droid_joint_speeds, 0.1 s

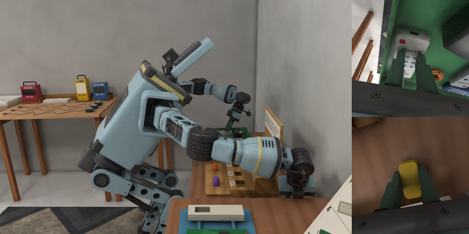R joints 118 79 -88 64 113 -79 -91, 501 -614 28, 11 33 -94, 95 -31 0, 25. L joints 126 28 -97 79 106 -101 -137, 536 179 38, -44 7 -90, -14 -99 -1, 17. Torso joints 191. Base. Camera -18 -1448 643, 14 95 -29, 99 -16 -5

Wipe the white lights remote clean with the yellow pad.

[0.00, 0.00, 0.00, 0.00, 0.00, 0.00, 0.00, 0.82, -0.01, -0.02, 0.00, -0.01, -0.02, 0.00, -0.03, 0.84, 0.000, 0.000, 0.000, 0.00]
